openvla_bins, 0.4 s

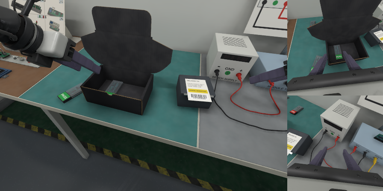R 419 -57 476, -8 12 99, 99 -9 9, 68. L -184 -89 444, 29 17 94, 93 17 -32, 68. Base. Head 6 46. Camera 411, 0 -70 -71

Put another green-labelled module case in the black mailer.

128 128 128 128 128 128 136 60 146 139 124 152 154 135 128 128 128 128 128
